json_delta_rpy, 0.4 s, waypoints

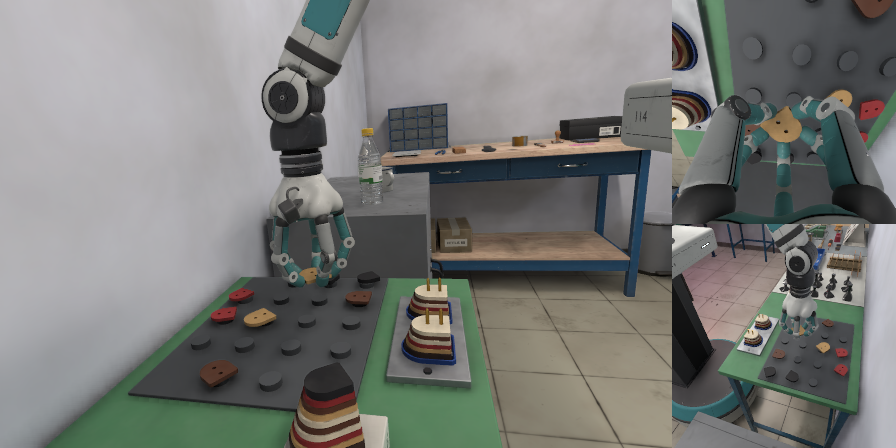R 589 -35 85, 0 0 -100, 66 -75 0, 39, tips 0 -27 146, 26 -8 146, 16 22 146, -17 22 146, -26 -8 146. Base. Camera 417 496 303, 23 -94 -26, -97 -21 -9

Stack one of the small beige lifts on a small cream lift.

{"arm": {"position": {"x": -117.7, "y": -18.2, "z": 13.2}, "rotation": {"roll": 0.0, "pitch": 0.2, "yaw": 31.8}, "grip": 0.16, "thumb": {"thumb_x": 0.0, "thumb_y": 8.6, "thumb_z": -3.7}, "index": {"index_x": -11.8, "index_y": 2.8, "index_z": -5.0}, "middle": {"middle_x": -7.9, "middle_y": -10.0, "middle_z": -5.0}, "ring": {"ring_x": 6.4, "ring_y": -8.4, "ring_z": -4.3}, "little": {"little_x": 11.2, "little_y": 2.9, "little_z": -5.0}}, "base": {"forward": -0.1, "left": 0.0, "turn_left": 0.0}}
